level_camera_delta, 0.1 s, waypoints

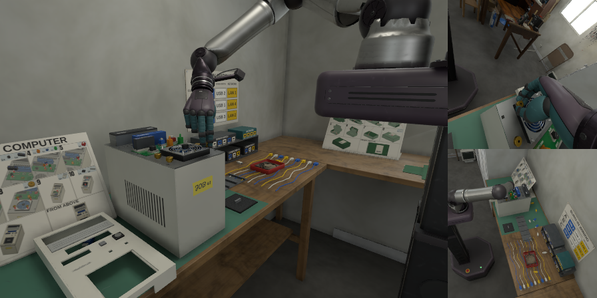R -44 148 621, 0 100 1, -2 1 -100, 8, tips 15 35 124, 23 58 125, 6 58 125, -11 43 56, -22 42 51. Base. Camera 422, 0 26 97, 100 0 0

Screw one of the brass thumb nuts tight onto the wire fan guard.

R501501500499577501492t501513496i499494498m500495498r500500500l501499502 B500500500
